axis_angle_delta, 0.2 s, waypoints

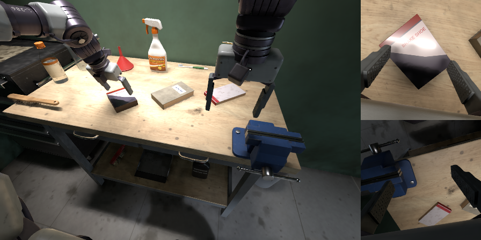R 445 -37 1111, 0 0 -100, 0 100 0, 104. L 626 412 978, 33 -3 -94, -8 -100 0, 104. Camera 135 21 1358, 69 16 -71, 23 -97 0

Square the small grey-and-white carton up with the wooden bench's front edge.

right position: 0.0 0.0 0.0; rotation: 0.87 -0.49 0.10 0.1
left position: 0.2 0.0 -0.9; rotation: 0.12 -0.99 0.01 0.5
